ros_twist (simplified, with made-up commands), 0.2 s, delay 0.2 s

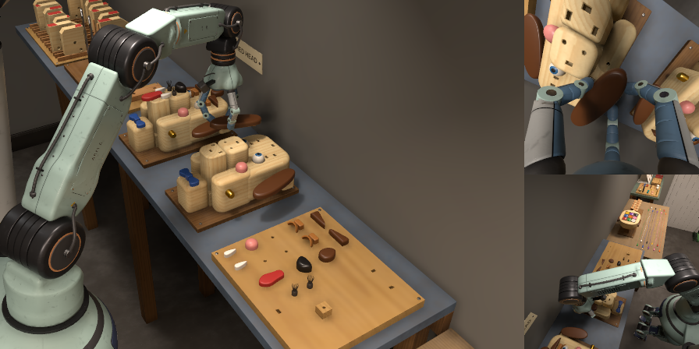R 461 302 157, -6 -11 -99, -11 99 -10, 46, tips 0 -37 147, 22 15 144, -23 16 145. Base. Camera -16 -933 957, 35 73 -59, 91 -42 2

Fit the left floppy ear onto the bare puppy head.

twist: {linear: {x: 0.004, y: 0.050, z: -0.097}, angular: {x: 0.00, y: 0.00, z: 0.00}}
gripper: {position: 0.031}
thumb: {thumb_x: 0.000, thumb_y: 0.000, thumb_z: 0.000}
index: {index_x: 0.000, index_y: 0.000, index_z: 0.000}
middle: {middle_x: 0.000, middle_y: 0.000, middle_z: 0.000}
cmd_vel: {linear: {x: 0.000, y: 0.000}, angular: {z: 0.00}}
